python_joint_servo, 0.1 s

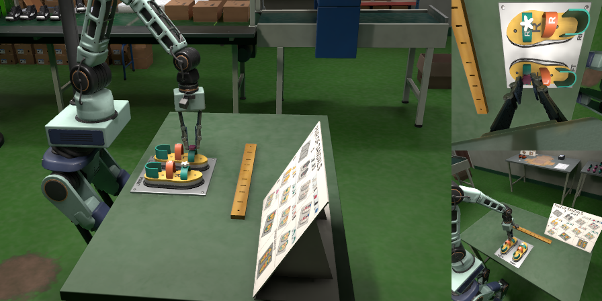R joints 20 16 3 123 -2 41 -121, 398 -118 917, 0 0 -100, -97 -26 0, 23. Torso joints 327. Base. Camera 719 -1611 1616, -12 89 -43, 99 13 -3
arm.servo_j([0.358, 0.276, 0.055, 2.151, -0.028, 0.714, -2.117])
arm.gripper.move(0.023)
torso.move(0.327)
base.move(0.000, 0.000, 0.000)

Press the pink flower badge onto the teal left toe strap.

arm.servo_j([0.360, 0.276, 0.056, 2.150, -0.026, 0.714, -2.121])
arm.gripper.move(0.013)
